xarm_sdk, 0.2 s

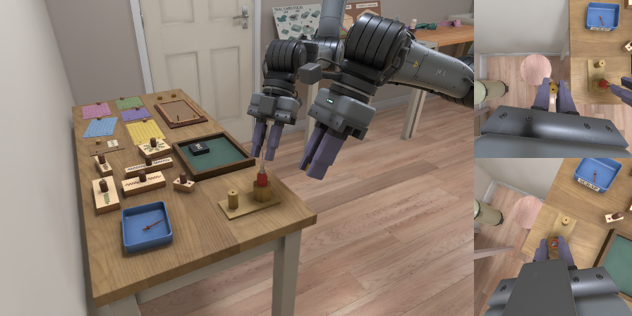R 566 -9 122, 48 19 -86, 38 -93 0, 22. L 605 154 179, 45 -8 -89, -38 -92 -11, 17. Base. Camera 976 437 463, -52 -69 -50, -79 62 -3
right.set_servo_cartesian([565.8, -9.5, 122.4, 179.8, -31.1, 22.3])
right.set_gripper_position(200)
left.set_servo_cartesian([604.5, 153.7, 179.1, -172.7, -26.2, -25.7])
left.set_gripper_position(158)
base.move(0.0, 0.0, 0.0)

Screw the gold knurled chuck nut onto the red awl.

right.set_servo_cartesian([557.3, -13.1, 137.4, 179.8, -31.1, 22.4])
left.set_servo_cartesian([604.6, 153.8, 179.2, -172.7, -26.2, -25.7])
left.set_gripper_position(4)
base.move(-0.2, -0.1, 0.0)
